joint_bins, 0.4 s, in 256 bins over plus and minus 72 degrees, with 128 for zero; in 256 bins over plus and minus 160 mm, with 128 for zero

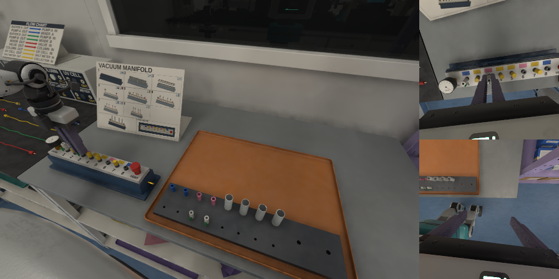R joints 4 133 27 109 -39 99 -148, 306 -318 404, 0 0 -100, 0 -100 0, 128. L joints 66 97 -73 87 -87 83 -2, 324 623 106, 0 0 -100, 14 -99 0, 12. Torso joints 359. Base. Head 27 42. Camera 143 35 535, 66 34 -67, 45 -89 0

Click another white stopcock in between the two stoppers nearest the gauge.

129 127 127 128 128 128 128 255 129 129 131 130 127 131 129 54 128 128 128 128 128 128
